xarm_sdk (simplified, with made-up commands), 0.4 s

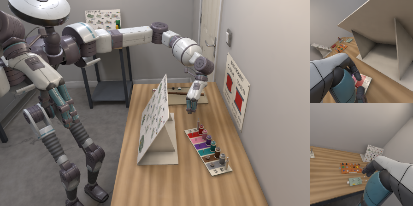R 637 -292 1269, 0 1 -100, 100 0 0, 119, tips 21 -14 152, 30 130 154, 6 130 155. L 668 399 897, 3 -6 -100, -28 96 -6, 8, tips 24 -38 133, 26 -78 136, 8 -54 93. Base. Camera 1231 -547 1643, -56 64 -53, 77 64 -4
right.set_servo_cartesian([636.7, -291.7, 1269.2, 179.9, -0.3, 90.0])
right.set_gripper_position(850)
right.move_thumb(21.3, -13.6, 151.9)
right.move_index(30.0, 129.6, 153.6)
right.move_middle(5.7, 130.3, 154.5)
left.set_servo_cartesian([667.9, 399.5, 897.3, -176.4, 0.8, -163.9])
left.set_gripper_position(57)
left.move_thumb(23.6, -37.9, 133.0)
left.move_index(26.2, -78.3, 135.6)
left.move_middle(8.3, -54.3, 92.9)
base.move(0.0, 0.0, 0.0)

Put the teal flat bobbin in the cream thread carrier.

right.set_servo_cartesian([636.6, -291.6, 1269.4, 179.9, -0.3, 90.0])
right.move_index(30.0, 129.5, 153.6)
right.move_middle(5.7, 130.2, 154.5)
left.set_servo_cartesian([601.0, 464.9, 894.1, -176.5, 0.3, -171.0])
left.set_gripper_position(60)
left.move_thumb(23.7, -37.8, 133.0)
left.move_index(25.7, -78.1, 135.5)
left.move_middle(8.3, -54.3, 93.1)
base.move(0.1, 0.1, 0.0)
